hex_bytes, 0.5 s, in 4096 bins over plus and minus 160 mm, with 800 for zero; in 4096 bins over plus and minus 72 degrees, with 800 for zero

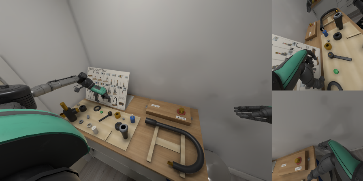R 483 369 291, -77 50 40, 61 40 69, 96, tips 15 -12 123, 21 106 124, 4 106 125, -13 107 122, -28 104 102. L -273 461 509, 0 100 -2, -100 0 3, 42, tips 15 -8 118, 15 -86 119, 6 -44 74, -10 -40 66, -21 -39 60. Base. Head 32 31. Camera 1340, -3 59 81, 100 5 0

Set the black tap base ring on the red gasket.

8008008008008008000008008008008008008008008008008008008008008008007F4B319EB8017E988D91B800800800800800800800800800800800800800800800800800800800800
